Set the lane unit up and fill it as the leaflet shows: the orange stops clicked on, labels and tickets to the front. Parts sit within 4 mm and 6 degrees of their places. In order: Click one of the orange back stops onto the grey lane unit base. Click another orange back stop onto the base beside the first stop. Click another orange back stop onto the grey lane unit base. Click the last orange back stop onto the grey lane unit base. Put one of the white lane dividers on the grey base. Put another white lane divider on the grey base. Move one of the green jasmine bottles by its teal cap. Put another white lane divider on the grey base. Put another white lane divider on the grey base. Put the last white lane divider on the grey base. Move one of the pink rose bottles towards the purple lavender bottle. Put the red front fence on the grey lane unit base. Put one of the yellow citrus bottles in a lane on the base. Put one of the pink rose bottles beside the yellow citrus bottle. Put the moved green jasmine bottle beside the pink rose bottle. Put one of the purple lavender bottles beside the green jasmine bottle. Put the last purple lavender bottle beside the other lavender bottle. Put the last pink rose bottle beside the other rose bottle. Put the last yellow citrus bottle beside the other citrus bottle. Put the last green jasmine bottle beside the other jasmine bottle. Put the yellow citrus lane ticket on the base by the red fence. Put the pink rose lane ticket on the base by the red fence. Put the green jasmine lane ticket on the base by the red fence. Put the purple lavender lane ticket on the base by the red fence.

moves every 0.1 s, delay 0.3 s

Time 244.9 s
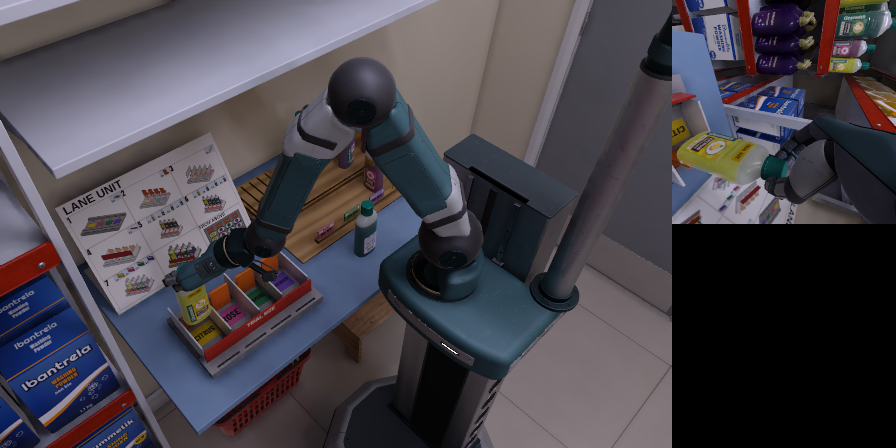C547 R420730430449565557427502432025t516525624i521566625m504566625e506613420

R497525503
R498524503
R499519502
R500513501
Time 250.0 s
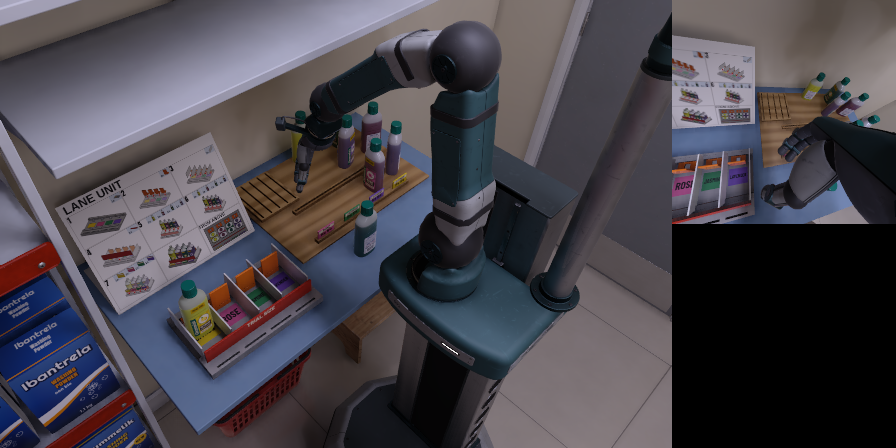C547 R478713483477588459497541591047t515516624i521578625m504578625e542602425

B497500500
B487500500
B473500500
B459500499
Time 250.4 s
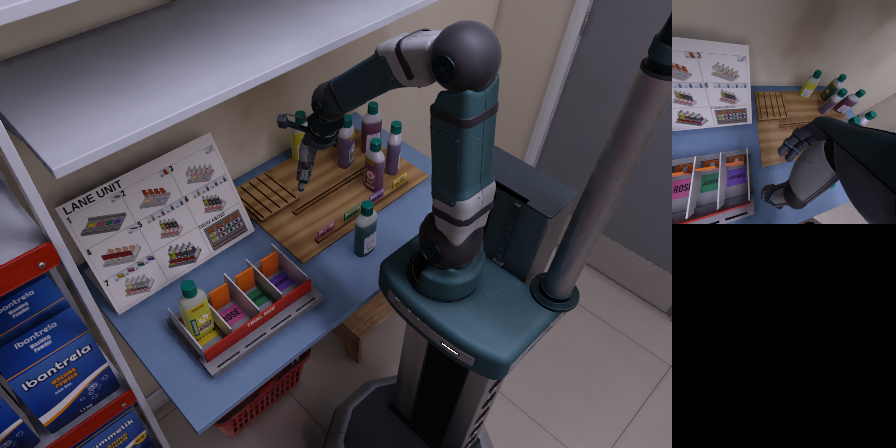C547 R478713484477588459498541591047t515516624i521578625m504578625e542602426

B449500499
B441500499
B437500499
B436500499
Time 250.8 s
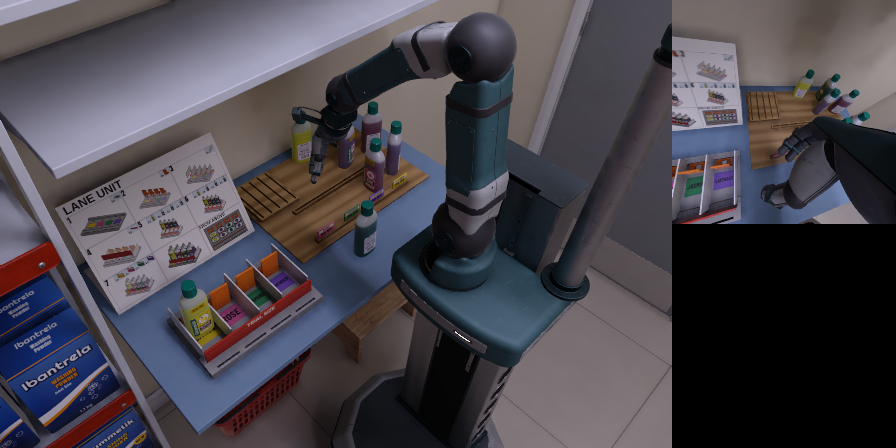C547 R488713492477588459498541591047t515516624i521578625m504578625e549602432

B439500499
B445500499
R499500499 B455500499
B468500500
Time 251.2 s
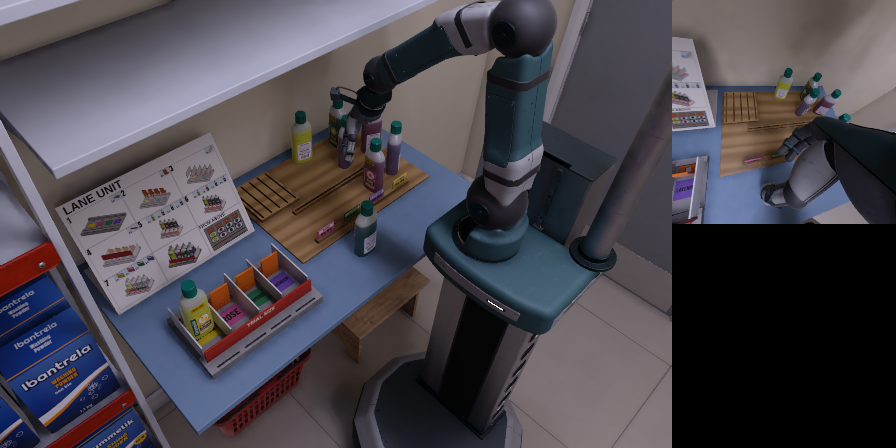C547 R507713510477588459498541591047t515516624i521578625m504578625e567602449

B483500500
hold
hold
hold
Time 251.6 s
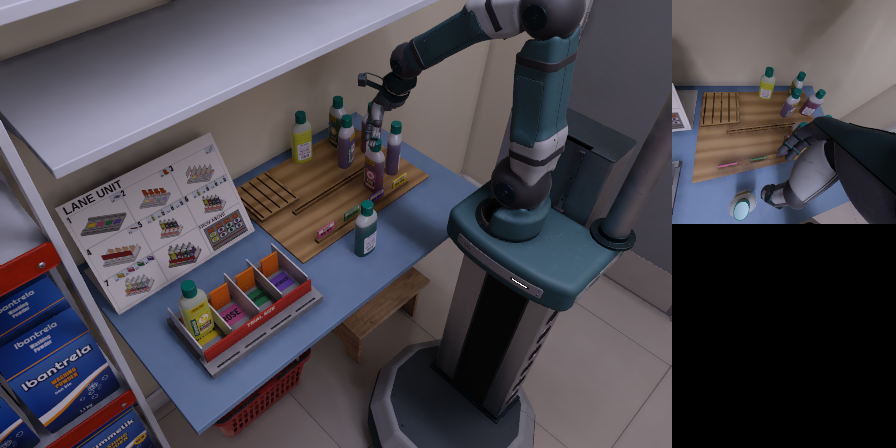C547 R520713522477588459498541591047t515516624i521578625m504578625e582602463

hold
hold
hold
hold
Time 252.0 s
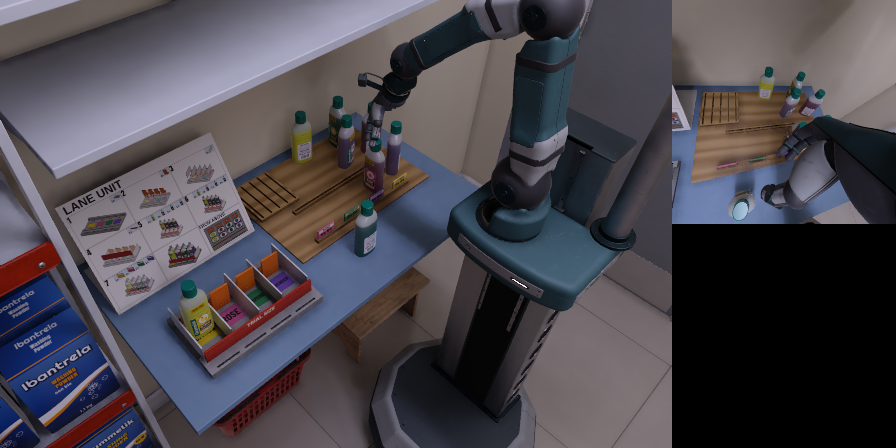C547 R519713522477588459498541591047t515516624i521578625m504578625e583602463

R500501500
R500506500e500506500
R500513500e500513500
R500520500e500520500
